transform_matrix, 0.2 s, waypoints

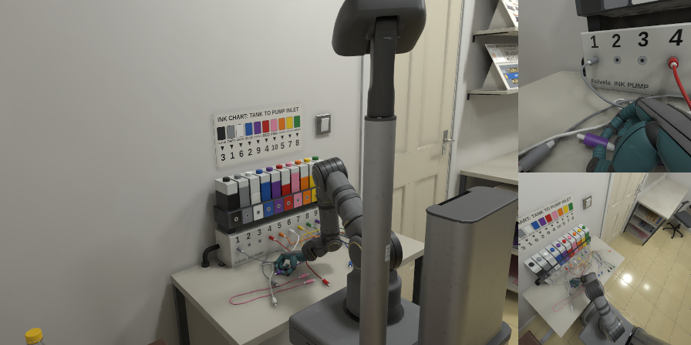R 468 -21 1, -5 75 -66, 100 7 0, 2, tips 15 28 90, 15 47 91, 5 36 57. Base. Camera -467 707 696, 79 -56 -26, -59 -81 -5
matrix: -0.051 0.997 -0.052 0.468 0.655 0.072 0.752 -0.021 0.754 0.005 -0.657 0.001; gripper: 0.002; thumb: 0.015 0.028 0.090; index: 0.015 0.047 0.091; middle: 0.005 0.036 0.057
base: 0.000 0.000 0.000

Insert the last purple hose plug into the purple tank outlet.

matrix: -0.051 0.997 -0.051 0.468 0.655 0.072 0.752 -0.021 0.754 0.005 -0.657 0.001; gripper: 0.000; thumb: 0.017 0.041 0.083; index: 0.018 0.035 0.083; middle: 0.005 0.036 0.056
